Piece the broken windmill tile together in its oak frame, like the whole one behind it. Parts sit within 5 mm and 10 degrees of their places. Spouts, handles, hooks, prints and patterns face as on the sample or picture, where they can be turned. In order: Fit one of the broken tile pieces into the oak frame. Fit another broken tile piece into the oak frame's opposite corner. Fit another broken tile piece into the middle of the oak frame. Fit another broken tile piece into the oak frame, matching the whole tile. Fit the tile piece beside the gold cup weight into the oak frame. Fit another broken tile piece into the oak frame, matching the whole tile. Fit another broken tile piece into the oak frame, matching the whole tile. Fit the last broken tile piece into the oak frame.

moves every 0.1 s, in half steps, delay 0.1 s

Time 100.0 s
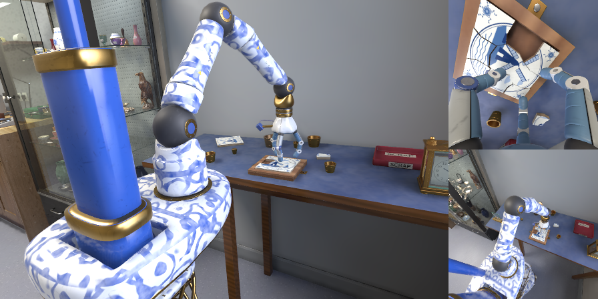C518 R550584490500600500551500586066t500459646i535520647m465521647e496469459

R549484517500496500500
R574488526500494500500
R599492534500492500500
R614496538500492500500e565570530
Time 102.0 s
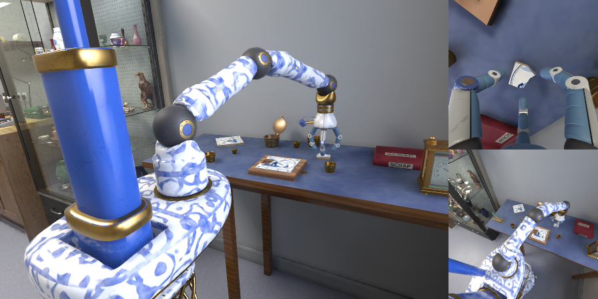C518 R592588504500600501541500591066t500459646i535520647m464521647e524502468

R499518498
R500512500
R500506500
hold
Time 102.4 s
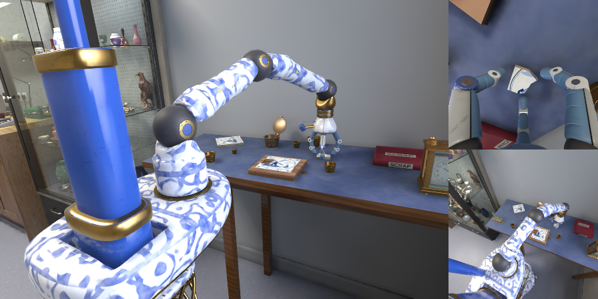C518 R592592504500600501541499591066t500459646i535520647m464521647e524503468

hold
hold
Rt500505500i495497500m505497500
Rt500511500i490494500m510494500
Rt500511500i490494500m511494500
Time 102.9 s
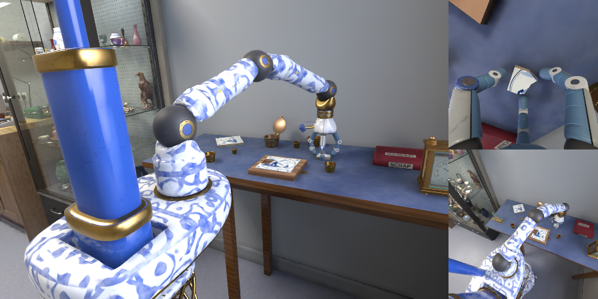C518 R592592504500600501541499591056t500464646i531518647m469518647e524503468

Rt500501500i498499499m503498499
Rt500503499i495497498m505497498
Rm505497498
hold
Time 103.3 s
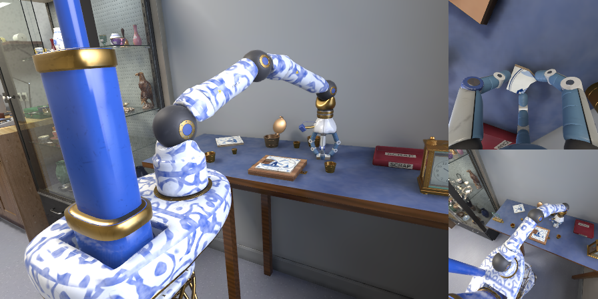C518 R592592504500600501541499591045t500469646i526515646m474515646e524503468

hold
R500492500
R500484500498502501500
R497478499498504501500
R489478498500510500500
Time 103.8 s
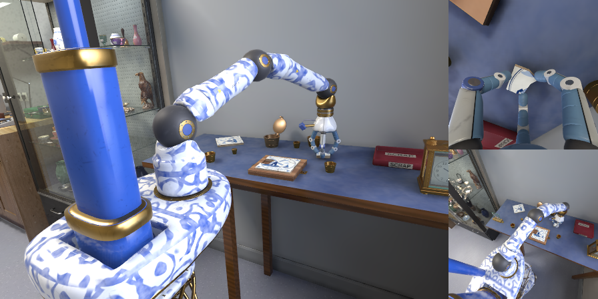C518 R592589504499600500542500591045t500469646i526515646m474515646e524502468

R473476492500524500500
R455474487499540498500
R437474483499558498500
R423476480498570501500
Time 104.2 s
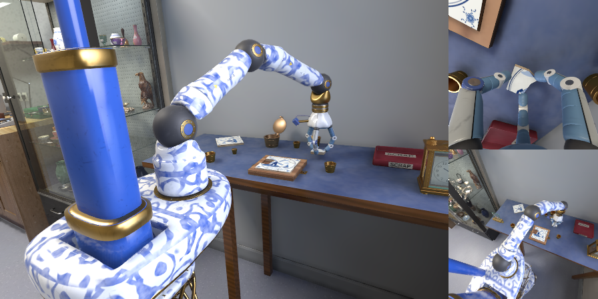C518 R583584502501600500565500576045t500469646i526515646m474515646e516491468

R416478478498576501500
R416480478498578501500
R415482476498580501500e425452504
R415486476498580501500e425458504
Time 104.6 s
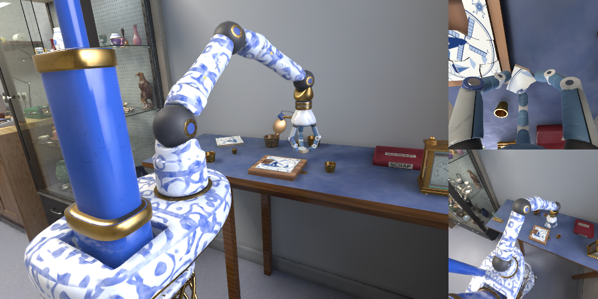C518 R566580497500600500596500529045t500469646i526515646m474515646e500479469

R415492479498578501500
R416496478498578501500
R416504478500578500500
R419510478500574500500
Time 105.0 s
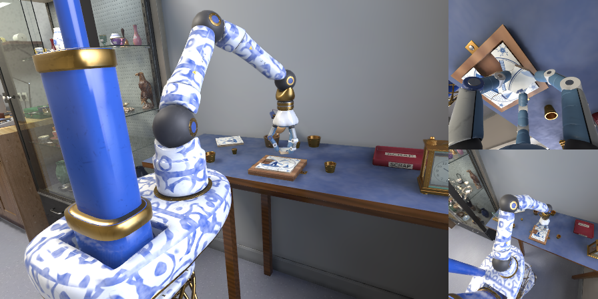C518 R548580492500600501596500473045t500469646i526515646m474515646e486471468

R430514480498564501500
R445516484498552501500
R464516491498534501500
R482514495500516500500
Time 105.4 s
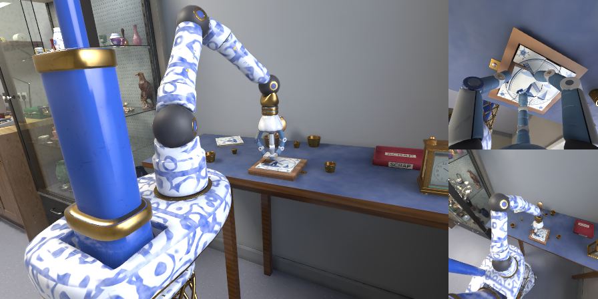C518 R536583489500600500579500439045t500469646i526515646m474515646e478469467

R494508499500506500500
hold
hold
hold
R498504501
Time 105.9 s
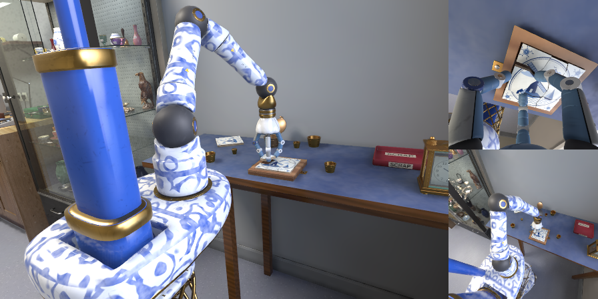C518 R535584489500600500577500437045t500469646i526515646m474515646e477469468

R498508501500498500500
R498510501
R500508500
R500506500
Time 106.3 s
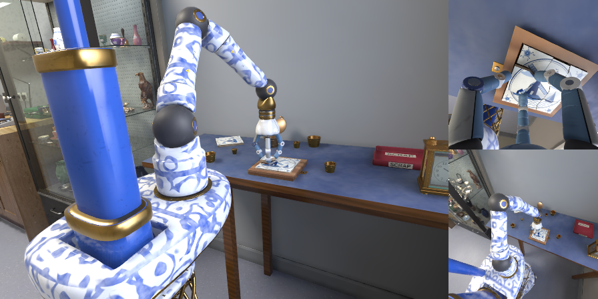C518 R535586489500600500578500437045t500469646i526515646m474515646e478470468

R500504500
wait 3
Rt500502500i498499500m502499500
Rt500499500i499500500m501500500
Ri501500500m499500500
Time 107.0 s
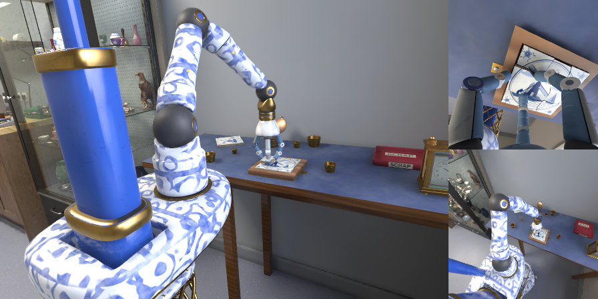C518 R535587489500600500578500437046t500468646i527515646m474515646e478470469

Rt500498500i502501500m499501500
Rt500495500i505503500m494503500
Rt500489500i510506500m489506500
Rt500485500i513508500m486508500
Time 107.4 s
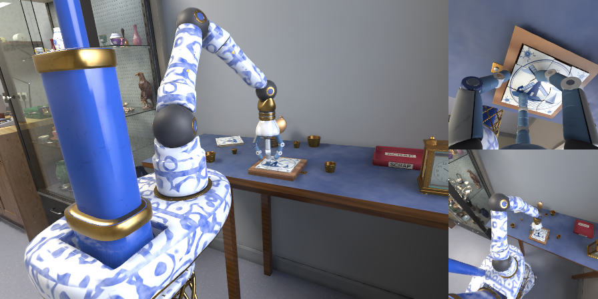C518 R535587489500600500578500437054t500464646i530517646m470517646e478470469

Rt500483500i516509500m484509500
Rt500482500i516510500m484510500
Rt500482500i516510500m484510500
Rt500487500i513508500m487508500
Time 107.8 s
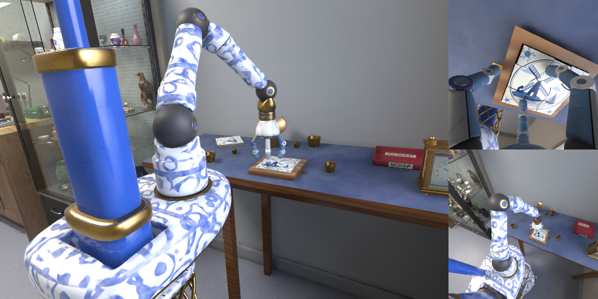C518 R535587489500600500578500437097t500442646i548528646m452528647e478470469

hold
Rt500497500
hold
hold
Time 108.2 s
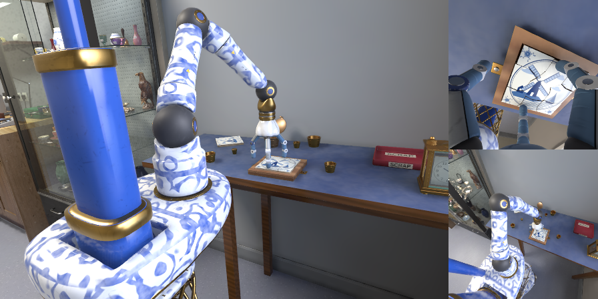C518 R535587489500600500578500437119t500432647i558534646m441534647e478470469

hold
R500492500
R500480500
R502464499
R505454497
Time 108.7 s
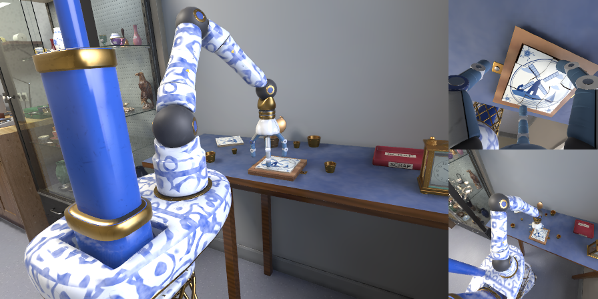C518 R535584489500600500578500437120t500432647i559534646m441534647e477468467

R512446492
R521442485
R530442479e496486481
R531444478e499490484
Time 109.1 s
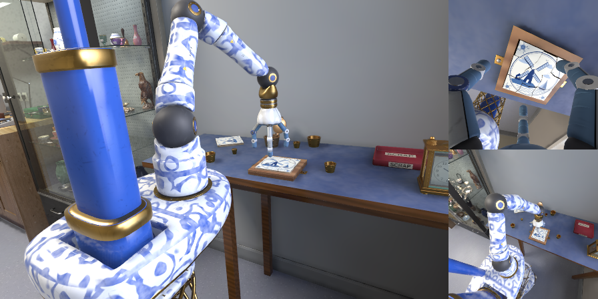C518 R538573487500600501578500437120t500432647i559534646m441534647e476464461

R526450485e500490483
R516458489e500490483
R508472494e499494488
Re499498496
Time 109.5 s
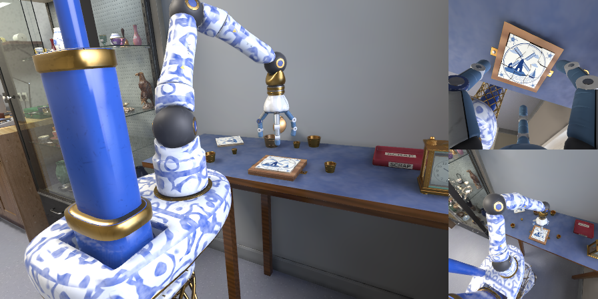C518 R542563484500600500578500437120t500432647i559534646m441534647e475462458

R501496502
hold
R500500500
hold
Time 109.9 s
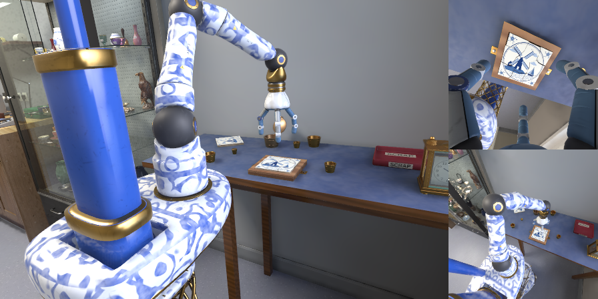C518 R543562484500600500578500437120t500432647i559534646m441534647e475462458

hold
hold
hold
hold
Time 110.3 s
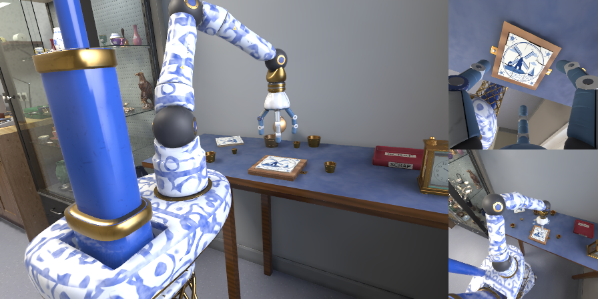C518 R543562484500600500578500437120t500432647i559534646m441534647e475462458

hold
hold
hold
hold
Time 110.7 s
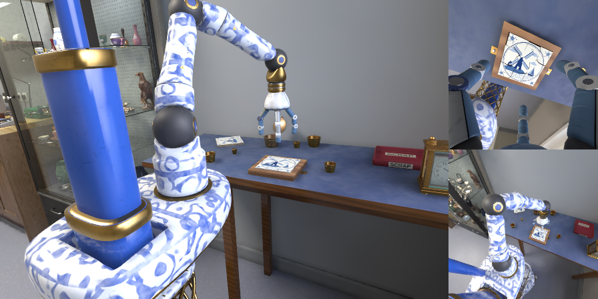C518 R543562484500600500578500437120t500432647i559534646m441534647e475462458

done
